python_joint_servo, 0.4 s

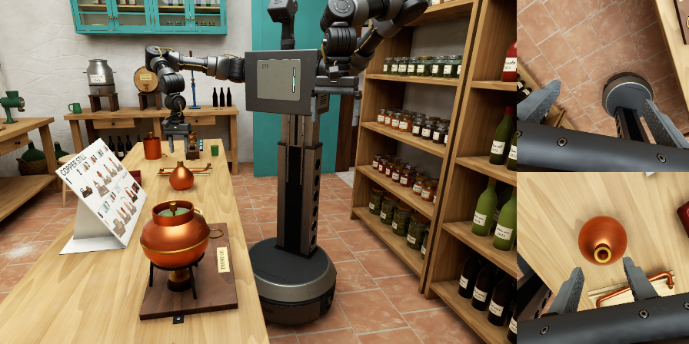R joints 105 49 -125 123 -65 -4 -47, 423 -337 179, 0 0 -100, 47 -88 0, 54. L joints -43 137 44 104 -72 29 142, 497 389 387, 0 0 -100, 0 -100 0, 110. Torso joints 785. Base. Camera 1381 695 542, -80 -51 -33, -54 84 -1
right.servo_j([1.834, 0.850, -2.173, 2.145, -1.141, -0.068, -0.828])
right.gripper.move(0.054)
left.servo_j([-0.747, 2.388, 0.772, 1.818, -1.265, 0.507, 2.477])
left.gripper.move(0.110)
torso.move(0.785)
base.move(0.000, 0.000, 0.000)

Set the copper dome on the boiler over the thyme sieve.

right.servo_j([1.822, 0.846, -2.174, 2.135, -1.135, -0.075, -0.833])
left.servo_j([-0.748, 2.389, 0.771, 1.815, -1.264, 0.507, 2.475])
